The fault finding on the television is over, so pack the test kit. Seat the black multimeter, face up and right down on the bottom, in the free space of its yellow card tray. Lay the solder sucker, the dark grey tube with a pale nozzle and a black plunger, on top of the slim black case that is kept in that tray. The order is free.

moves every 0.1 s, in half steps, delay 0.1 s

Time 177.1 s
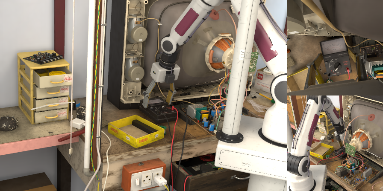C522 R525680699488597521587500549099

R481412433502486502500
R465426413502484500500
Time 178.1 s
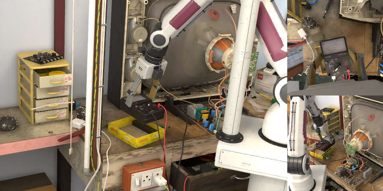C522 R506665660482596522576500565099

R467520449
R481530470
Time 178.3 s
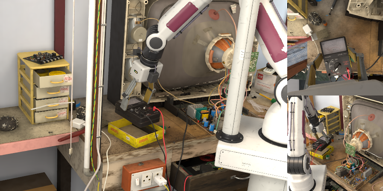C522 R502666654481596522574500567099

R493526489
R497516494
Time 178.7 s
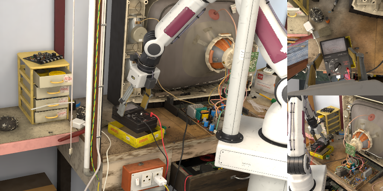C522 R500670652480596521574500567099

hold
hold
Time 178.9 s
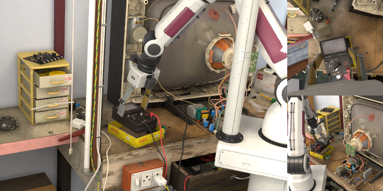C522 R500670651480596521574500567099

hold
R502508500500498500500
R502518500
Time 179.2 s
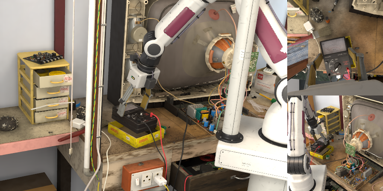C522 R500670651480596521574500567099

R504528498
R504530498500500498500
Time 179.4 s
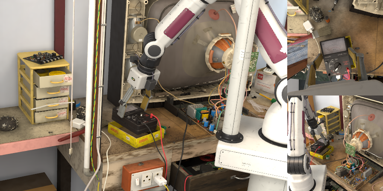C522 R501672651480596521573500568099

R502532498498500496500
R500534500495500494500
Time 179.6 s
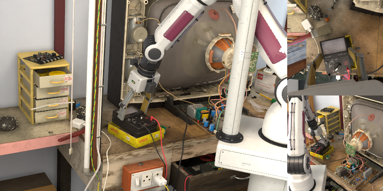C522 R501674651481596521573500568099

R496534502493500495500
R498534502493500495500
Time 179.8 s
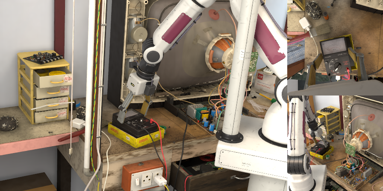C522 R501677651482596520573500568099

R498530502
R500524502
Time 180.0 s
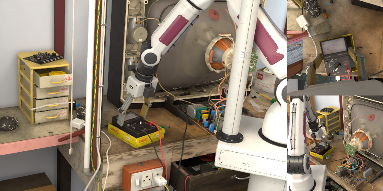C522 R501680651484597518573500568099

hold
hold
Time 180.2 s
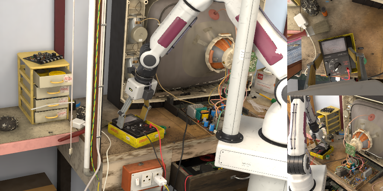C522 R500682652484597518573500568099

R500500500
hold
hold
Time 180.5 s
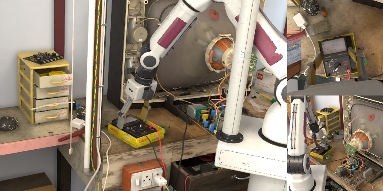C522 R500682652484597518573500568099

hold
R500500500500500500512
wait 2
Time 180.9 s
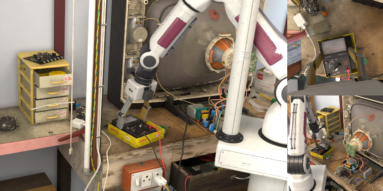C522 R500682652484597518573500568099

hold
hold
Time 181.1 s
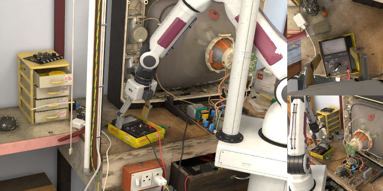C522 R500682652484597518573500568111

hold
R500490500500502500500
R500470500502508502500
R493450513506516503495
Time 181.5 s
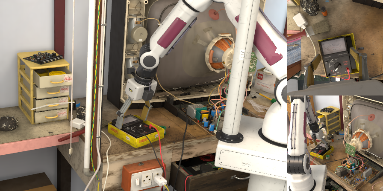C522 R500682652484597518574500568111

R479436534509526505500
R460444564511532507478
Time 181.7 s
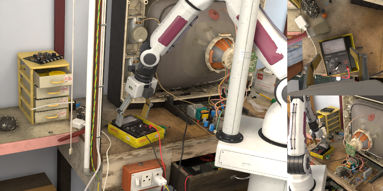C522 R500679652484597519576500565111

R443464592513538507500
R432486611515540509471
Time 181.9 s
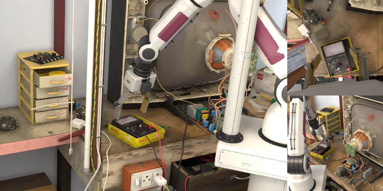C522 R498674656484596523581500559102

R427500620515540509500
R425504622515540509481
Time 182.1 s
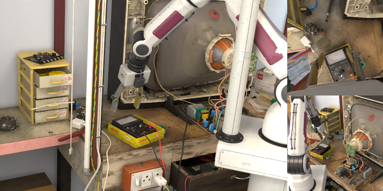C522 R492672664485595528587499549076

R425504622515540509500
R426506624515540509480
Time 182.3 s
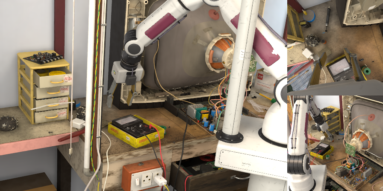C522 R486672674486593533592500539060

R426506624517540510500
R429512619515536509492
